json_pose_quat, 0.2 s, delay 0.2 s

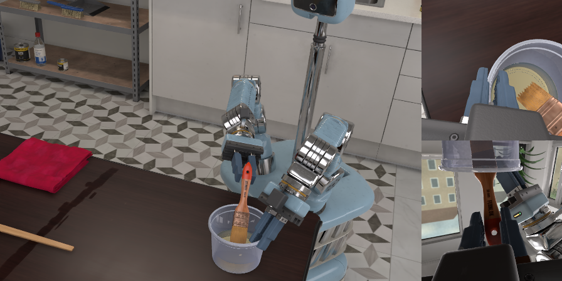R 546 408 944, 49 86 -13, -87 46 -19, 23. L 607 557 886, 66 11 -74, 17 -99 0, 12. Camera 1167 1183 1625, -48 -71 -51, -85 52 6
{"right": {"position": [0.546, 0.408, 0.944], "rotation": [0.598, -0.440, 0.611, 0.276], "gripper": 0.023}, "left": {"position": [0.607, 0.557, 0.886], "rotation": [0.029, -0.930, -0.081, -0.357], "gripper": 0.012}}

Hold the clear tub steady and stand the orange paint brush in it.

{"right": {"position": [0.563, 0.419, 0.917], "rotation": [0.575, -0.388, 0.653, 0.305], "gripper": 0.017}, "left": {"rotation": [0.029, -0.930, -0.081, -0.356], "gripper": 0.010}}
